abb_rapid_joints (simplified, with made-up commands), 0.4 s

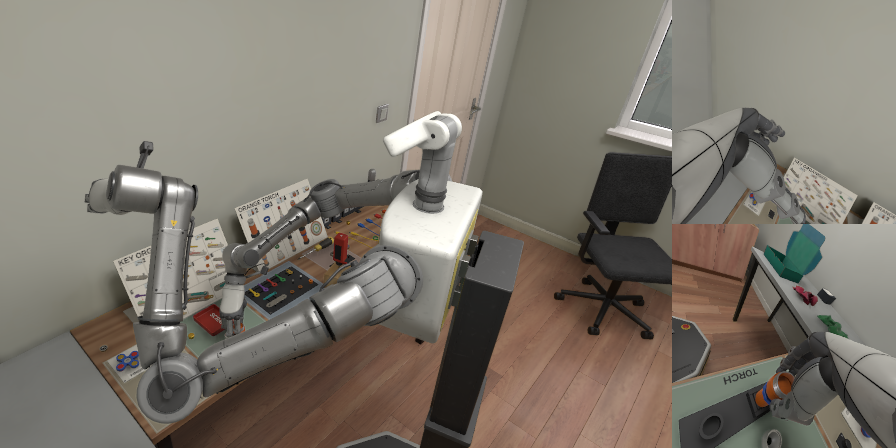R joints 63 24 -80 83 96 -50 -51, 562 60 98, 0 -2 -100, -35 94 -2, 35, tips 14 25 134, 26 76 136, 7 76 135, -11 43 70. L joints 48 57 1 122 67 -90 91, 642 278 649, 27 -74 -62, -92 -38 5, 104, tips 9 10 133, 25 -112 135, 6 -113 135, -11 -113 131. Torso joints 887. Base. Camera -113 878 1152, 34 -77 -53, -90 -43 5
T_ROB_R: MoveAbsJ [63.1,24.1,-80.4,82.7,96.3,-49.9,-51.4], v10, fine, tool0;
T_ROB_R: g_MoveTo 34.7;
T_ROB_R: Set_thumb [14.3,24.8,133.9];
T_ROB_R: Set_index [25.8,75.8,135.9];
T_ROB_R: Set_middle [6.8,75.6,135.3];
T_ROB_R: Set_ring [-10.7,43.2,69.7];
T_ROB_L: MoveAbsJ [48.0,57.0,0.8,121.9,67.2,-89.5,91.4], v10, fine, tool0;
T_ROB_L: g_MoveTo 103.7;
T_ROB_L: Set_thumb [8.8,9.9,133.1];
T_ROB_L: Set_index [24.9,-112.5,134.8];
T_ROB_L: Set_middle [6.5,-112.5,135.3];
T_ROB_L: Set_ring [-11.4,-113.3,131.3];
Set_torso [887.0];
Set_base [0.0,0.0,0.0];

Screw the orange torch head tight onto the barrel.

T_ROB_R: MoveAbsJ [48.9,27.5,-76.4,97.6,43.2,-45.9,17.1], v150, fine, tool0;
T_ROB_R: g_MoveTo 19.1;
T_ROB_R: Set_thumb [15.4,43.3,129.9];
T_ROB_R: Set_index [24.7,64.5,132.8];
T_ROB_R: Set_middle [6.8,66.6,132.1];
T_ROB_R: Set_ring [-10.7,43.2,65.5];
T_ROB_L: MoveAbsJ [47.8,57.0,0.9,122.0,67.1,-89.5,91.4], v10, fine, tool0;
Set_torso [888.0];
Set_base [0.1,0.1,0.0];
